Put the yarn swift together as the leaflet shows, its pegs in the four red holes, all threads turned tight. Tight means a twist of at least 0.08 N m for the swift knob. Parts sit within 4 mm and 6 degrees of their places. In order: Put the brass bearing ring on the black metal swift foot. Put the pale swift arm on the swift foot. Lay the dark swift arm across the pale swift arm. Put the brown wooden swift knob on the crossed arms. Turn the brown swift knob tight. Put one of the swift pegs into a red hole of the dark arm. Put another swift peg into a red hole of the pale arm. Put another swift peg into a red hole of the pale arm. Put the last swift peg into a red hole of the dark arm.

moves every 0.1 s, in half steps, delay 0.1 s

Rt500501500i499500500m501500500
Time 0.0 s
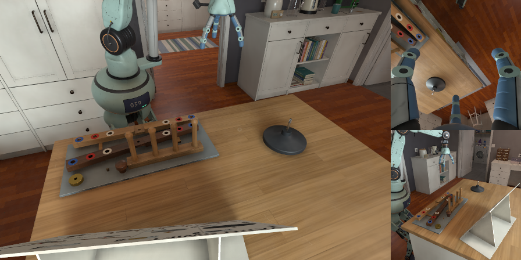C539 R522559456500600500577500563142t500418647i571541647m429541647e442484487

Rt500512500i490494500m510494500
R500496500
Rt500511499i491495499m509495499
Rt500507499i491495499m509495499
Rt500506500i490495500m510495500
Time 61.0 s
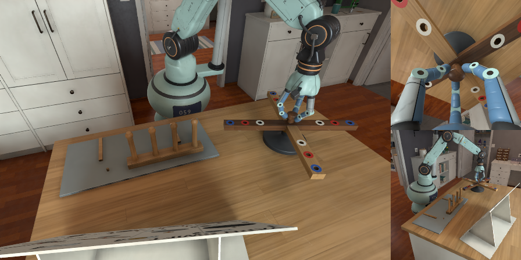C539 R579599393500600500467500595026t500480646i519511646m481511646e521497445

R500498500500608500500m526485483
R500500500500610500500
R501500499500608500500
R503498500500610500500
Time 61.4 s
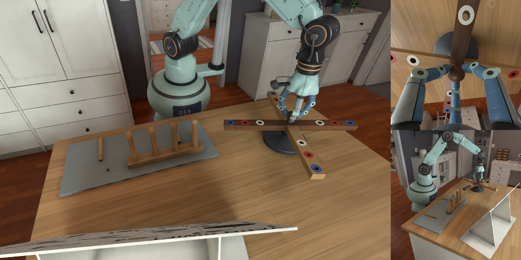C539 R578599393500600500546500589026t500480646i519511646m481511646e521497445

R503498500499608499500
R501500499499608499500
R501500499500610500500
R503500497500610500500
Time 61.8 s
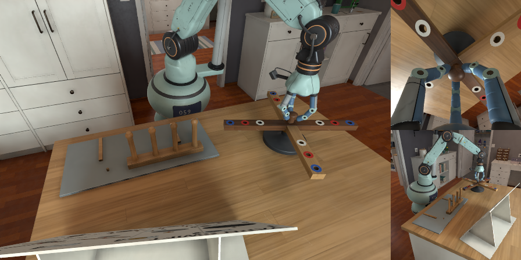C539 R578599393500600499596500528026t500480646i519510646m481511645e521497446

R503500497499610499500
R503498497499610499500
R503500497500608497500t500521489i471486482m525486485
R503500497499608499500
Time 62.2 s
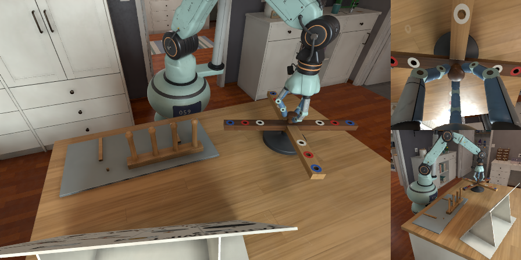C539 R578599394500600500581500441026t500479646i519510646m481510645e521497446

R501500496500610500500
R501500496500610500500
R501500496499610499500
R500500497499608499500
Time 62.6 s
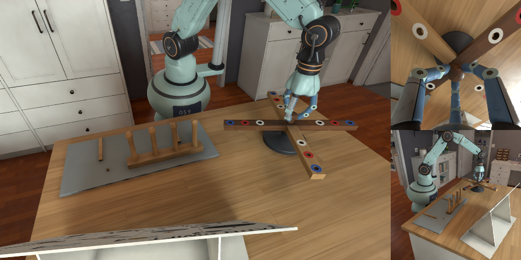C539 R579599394500600500521500402026t500479646i519510646m481510646e522497445

R500500497499608499500
R500500497500608500500
R500500497500610500500
R500500497500610500500
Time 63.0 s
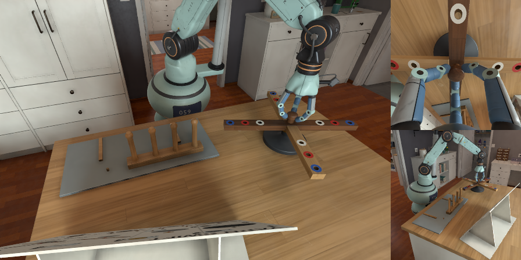C539 R579599394500600500443500418026t500479646i518510646m480510646e522497446

R500500497500610500500
R500500497500608500500
R499500499500610500500t500516492i479488488m521490489
R499500499500608500500t500506498i492496497m508496497
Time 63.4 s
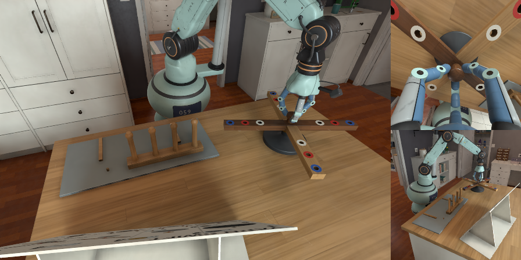C539 R579599393500600500401500485026t500480646i518511646m480510646e522497445

R499500499500602500500t500499500i501500500m499500500
R499500499499566501500t500497500i502502500m497501500
R500500500499520501500t500495500i504502500m496502500
R500500500500462500500t500492500i508505500m494504500
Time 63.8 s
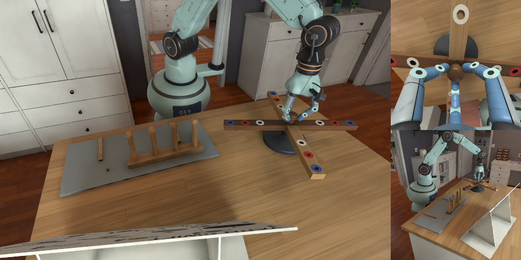C539 R579599393500600499410500543032t500477646i520512646m477511646e521497445

R500500500500414500500i506504500m495504500
R500500500500394500500i504502500m497503500
R500500500500390500500
R500500500500390500500m500501500
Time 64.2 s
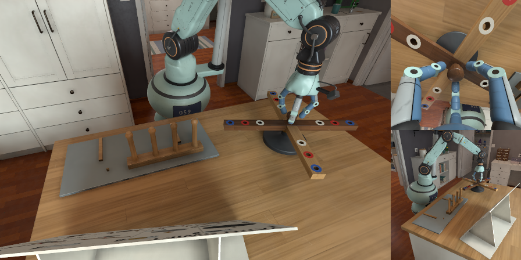C539 R579599393500600499401500484045t500469646i526515646m473515646e522497445

R500500500500388500500
R500500500500392500500
R500500500500392500500
R500500500500390500500
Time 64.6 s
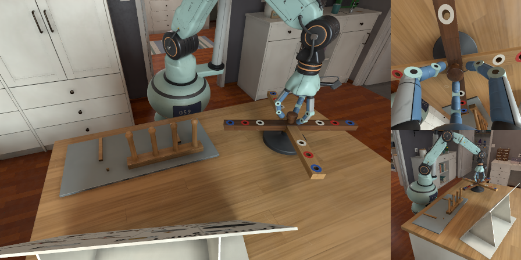C539 R579599393500600499454499411046t500469646i527515646m473516646e521497446

R500500500500392500500
R500500500500390500500
R500500500500390500500
R500500500499388501500
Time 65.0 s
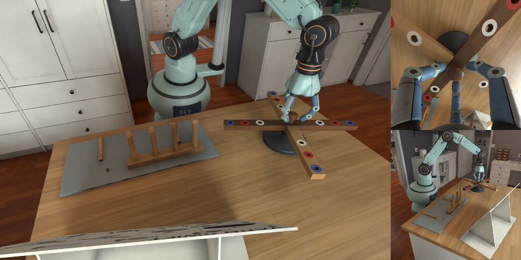C539 R579599393501600499523499403046t500469646i527515646m473516646e521497446

R500500500499390501500
R500500500501392501500
R500500500501390501500
R501500499500390500500
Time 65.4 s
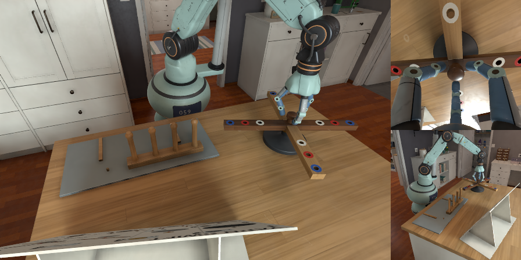C539 R579599393500600500587500450046t500469646i527515646m473516646e521497446

R500500500500388500500
R500500500500390500500
R500500500499390501500
R500500500499390501500
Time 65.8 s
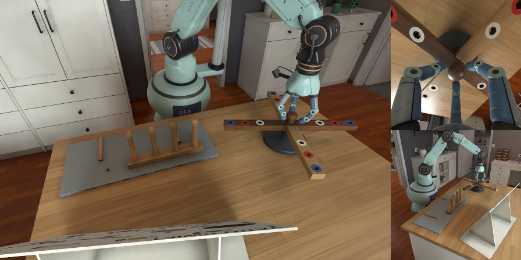C539 R579599393500600500595500531046t500469646i527515646m473516646e521497445

R500500500500392500500
R500500500500392500500
R500500500500390500500
R500500500500390500500
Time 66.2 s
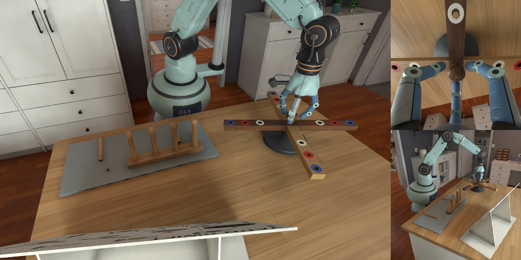C539 R579599393500600499542500591046t500469646i527515646m473516646e521497445

R500500500500392500500t500505500i495497500m505497500
R500500500500390500500t500502500i498499499m502499499
R500500500499396501500t500509498i488493496m512493496
R500500500499434501500t500504500i496498500m504498500
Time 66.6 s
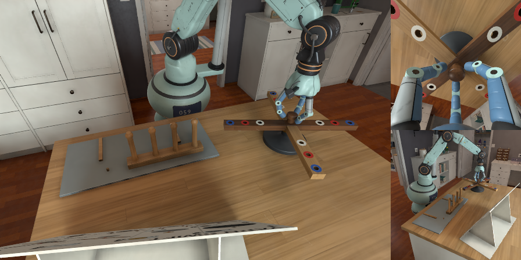C539 R579599393500600500464500593039t500472646i524513646m476514646e521497445

Rt500503501m502499501
Rt500502502i504502502m496503502
R500500500501500499500t500503501
Rt500508496i489493495m512493495
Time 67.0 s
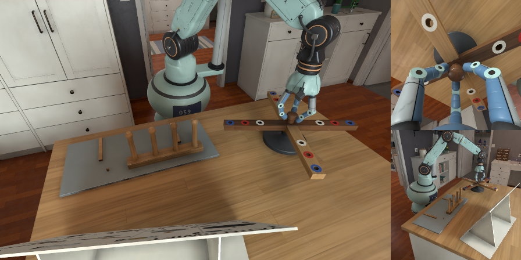C539 R579599393500600499447500585033t500477647i522512647m477513646e522497445

R500500500t500516492i476487488m524486488
Rt500522488i470483482m530483482
R500500500500510500500m527485483
R500500500500550500500
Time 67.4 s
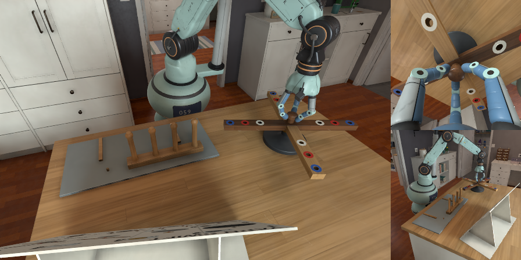C539 R579599393500600500447500585027t500480646i519510645m480511645e521497445

R500500500500590500500i473486483
R500500500500606500500m527485484
R501500499500608500500
R501500499500608500500
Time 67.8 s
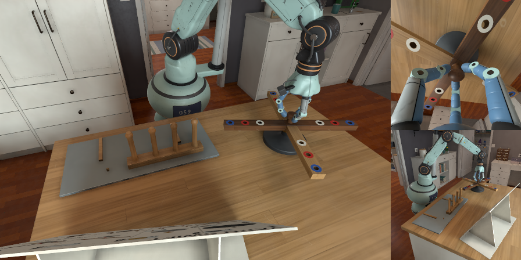C539 R578599393500600500509500600026t500480645i519510645m481511645e521497445

R501500499500610500500
R501500499500608500500
R501500499500610500500
R501500499500608500500
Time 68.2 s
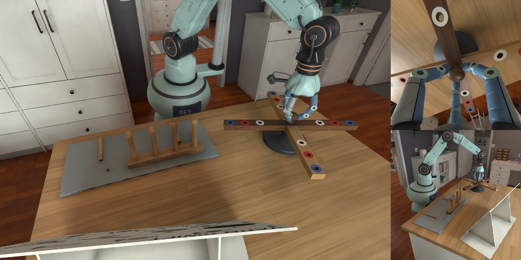C539 R578599393500600500579500562026t500480645i520509645m481511645e521497445

R501500499500610500500
R501500499500610500500
R503500497500610500500
R503500497499610499500
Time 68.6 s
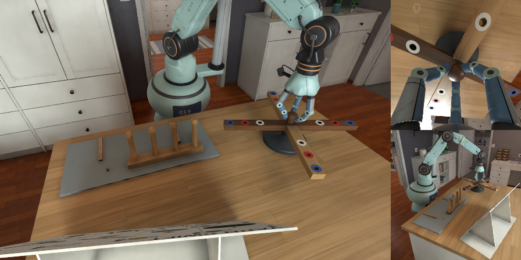C539 R578599394500600500599500485026t500480646i520509645m481511645e521497445

R503500497499610499500
R503500497500610500500
R503500497500610500500
R501500496499608499500
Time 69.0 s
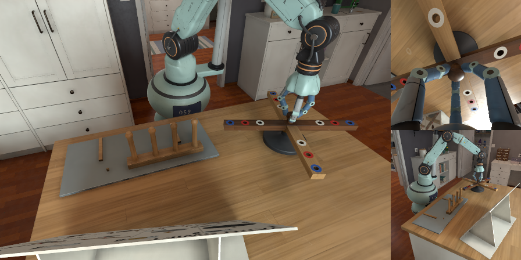C539 R579599394500600500556500417026t500479646i520509645m481510645e522497445

R501500496499610499500
R501500496500610500500
R501500496500610500500
R500500497499610499500
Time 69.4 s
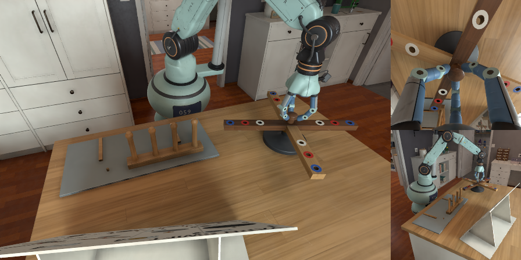C539 R579599394499600500479500402026t500479646i519509645m481510645e522497445

R500500497499610499500
R500500497499608499500
R500500497500608500500
R500500497500610500500
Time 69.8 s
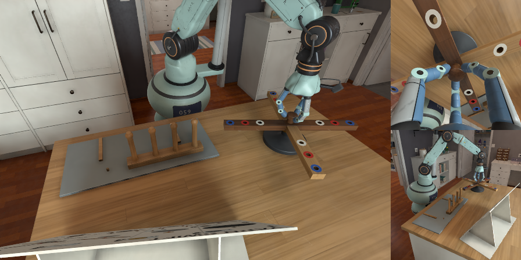C539 R579599394500600499414500449026t500479646i519509645m481510645e522497445

R500500497499610499500t500515493i480491490m519489490
R500500497499610499500t500504499i494497498m506496498
R500500497500598500500t500499500i501500500m499500500
R499502499500560500500t500497500i503501500m498502500
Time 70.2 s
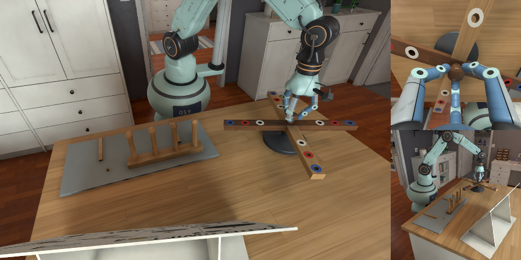C539 R579599393500600500404500528028t500479646i520510646m480510646e522497445

R500502500500512500500t500494500i505502500m496503500
R500500500500456500500t500491500i507505500m494504500
R500500500500412500500i505504500m495504500
R500500500500394500500t500496500m497502500
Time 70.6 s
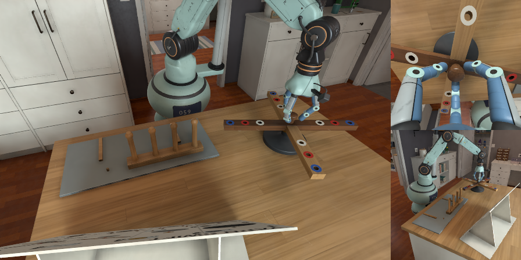C539 R579599393500600500402500521041t500471646i525513646m475514646e522497445

R500500500500392500500i501502500
R500500500500390500500i500501501
R500500500500388500500
R500500500500390500500
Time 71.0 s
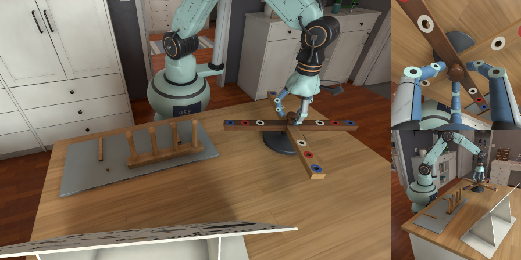C539 R579600393500600500424500436046t500469646i527515646m473515646e522497445

R500500500500390500500
R500500500500390500500
R500500500500392500500
R500500500500390500500
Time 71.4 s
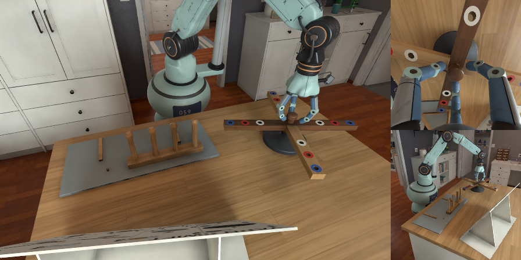C539 R579600393500600500495500400046t500469646i527515647m473515646e522497445

R500500500500390500500
R500500500500390500500
R500500500499390501500
R500500500499390501500
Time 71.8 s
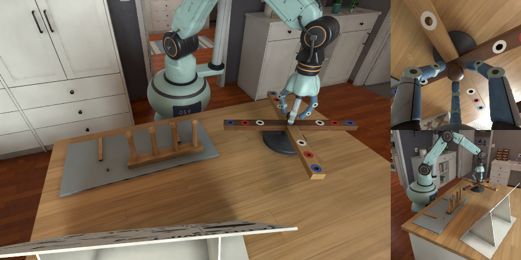C539 R579600393500600499562499422046t500469646i527515647m473515646e521497445

R500500500500392500500
R500500500501390501500
R500500500500390500500
R501500499500390500500
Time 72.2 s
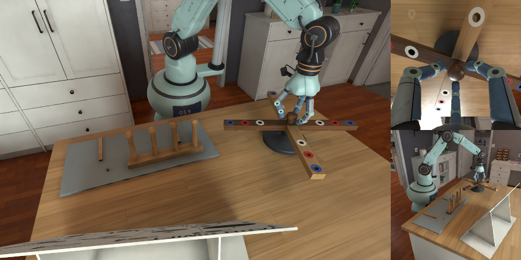C539 R579600393500600500600500492046t500469646i527515647m473515646e522497445

R500500500499390501500
R500500500499392501500
R500500500500390500500
R500500500500390500500
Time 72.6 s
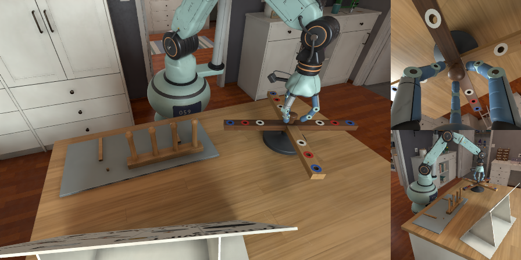C539 R579599393500600499574500567046t500469646i527515647m473515646e522497445

R500500500500390500500
R500500500500392500500
R500500500499392501500t500506501i494496500m506497501
R500500500499390501500t500502500i496498499m503499500
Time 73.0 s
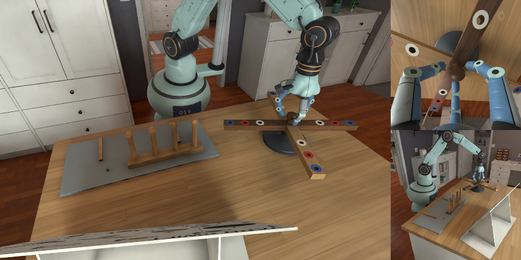C539 R579600393500600500502500600046t500469646i527515647m473515646e522497445

R500500500500400500500t500510497i486492495m513493496
R500500500500440500500t500505500i495498500m505497500
R500500500500480500500i500500501
Rt500501501i503502501m498502501
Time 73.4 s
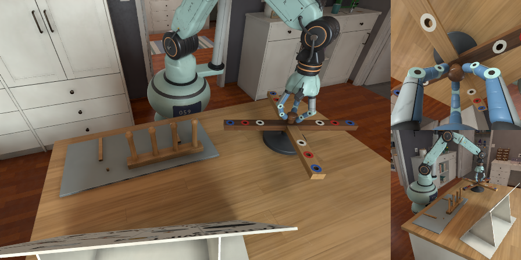C539 R579599393500600499447501585031t500477646i520512646m479511646e522497445

R500502500500500500500t500503499i495497498m506498498
R500502500500510500500t500510496i485491493m515492493
R500500500500550500500t500509496
R500500500500590500500t500510495i484491492m516491492
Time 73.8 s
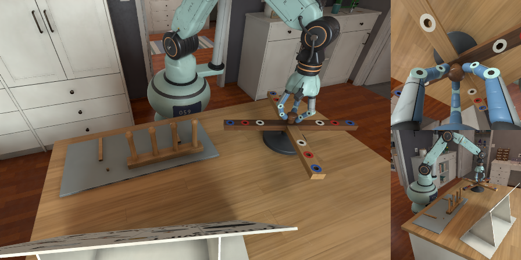C539 R579600393500600499453500588028t500479646i520511646m480511646e522497445

R500500497500606500500t500513494i481490490m518490490
R500500497500610500500t500515493i478489488m520488488
R500500500500608500500t500516492i476487486m523486486
R500500500499610499500t500518491i473486484m525485484
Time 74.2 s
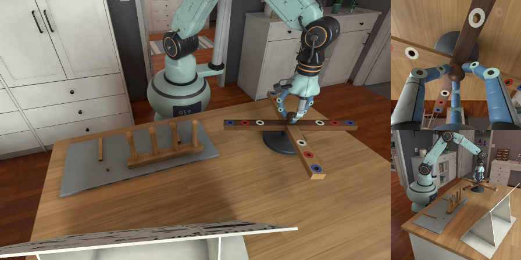C539 R579600393500600500529500596027t500480645i520511646m481511646e522498445

R501500499499610499500t500519490i472485483m526484483
R501500499500608500500
R501500499501610499500
R501500499501608499500
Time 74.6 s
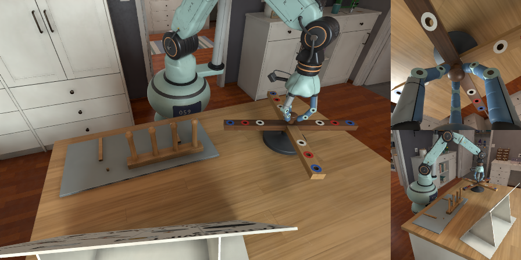C539 R579600393500600499590501544027t500479645i520510646m482510646e522497445

R501500499500608500500
R501500499500608500500
R501500499499610499500
R501500499499610499500
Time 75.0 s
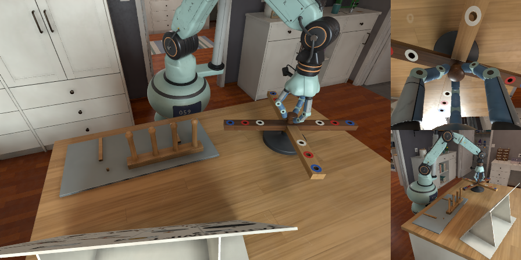C539 R578600393500600500594500465026t500479645i520510646m481510646e522498445

R501500499500608500500
R501500499500610500500
R501500499499608499500
R500500497499610499500
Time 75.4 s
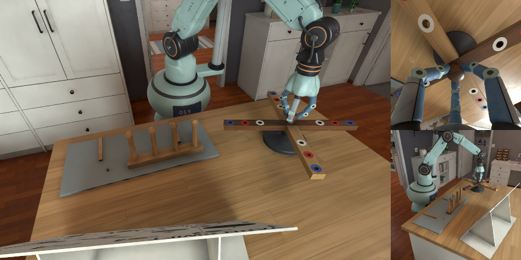C539 R579600394500600500539500408026t500479645i519510646m481509646e522498445

R500500497500610500500
R500500497500610500500
R501500499499608499500
R501500499499608499500t500521489i473487483m526486484
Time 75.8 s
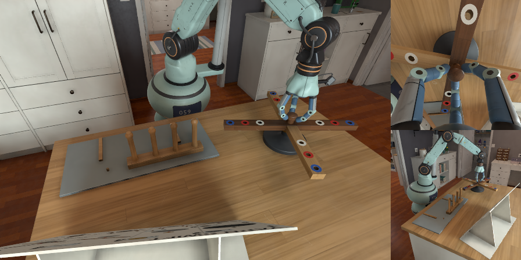C539 R579600393500600500460500408026t500479645i519510645m481509646e522498445

R500500497500610500500
R500500497500608500500
R500500497500610500500
R500500497500610500500t500515493i480490489m519489489
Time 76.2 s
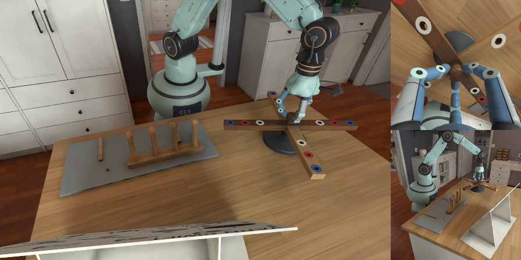C539 R579600394500600500406500467026t500479645i518510645m480509646e522498445

R500500497500610500500t500504499i494497498m506497498
R500500497499600499500t500498500i501500500m499500500
R501500499499560499500t500496500i503501500m498502500
R500500500500512500500t500494500i505502500m496503500
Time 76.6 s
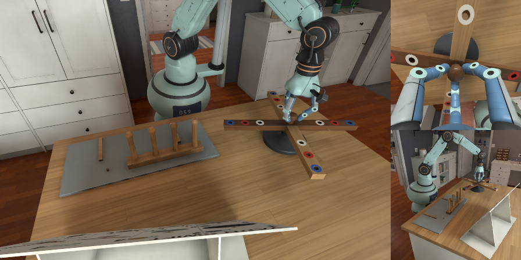C539 R579600393501600499408501540030t500477646i519512646m478511646e522497445

R500500500500456503500t500492501i507504500m495504500
R500500500499412501500t500495501m495504500
R500500500500394500500t500497501m497503500
R500500500500390500500m499501500
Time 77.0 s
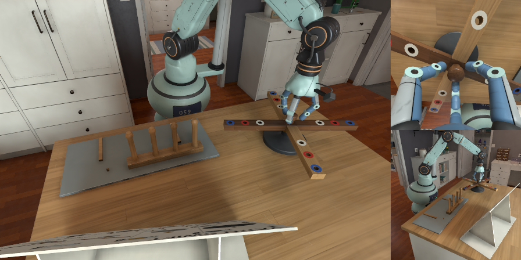C539 R579600393500600499400500501044t500470646i526515646m473515646e522497445

R500500500500390500500t500499500
R500500500500392500500
R500500500500392500500
R500500500500392500500
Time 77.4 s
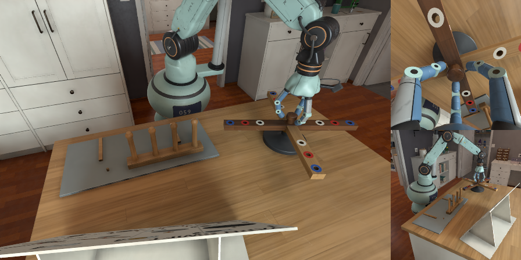C539 R579600393500600499431500428046t500469646i527515646m473515646e522497445

R500500500500390500500
R500500500501390501500
R500500500500392503500
R500502500500392500500
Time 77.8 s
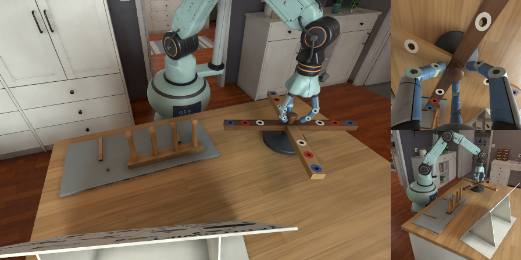C539 R579600393500600500516500401046t500469646i527515646m473515646e522498445

R500500500500392500500
R500500500500394500500
R500500500500390500500
R500500500500388500500
